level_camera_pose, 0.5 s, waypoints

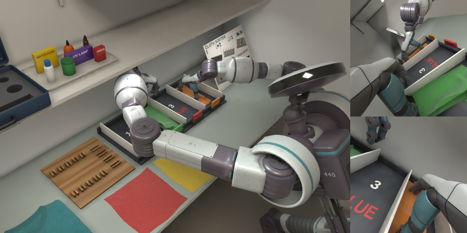R 103 1102 1557, -1 100 1, -73 -1 69, 118, tips 23 -9 152, 30 129 154, 6 129 154. L -120 1014 1421, -4 99 11, -67 5 -74, 74, tips 21 -11 153, 30 -105 155, 5 -105 155. Base. Camera 1131, 1 63 78, 100 -2 0
R526776639499600501427499569118t500500500i500500500m500500500 L470753605496599511433505426074t500500500i500500500m500500500 B500500500

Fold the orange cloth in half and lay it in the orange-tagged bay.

R525775640499600501428499570118t499500500i500501500m499502500 L470754605496599510433505426075
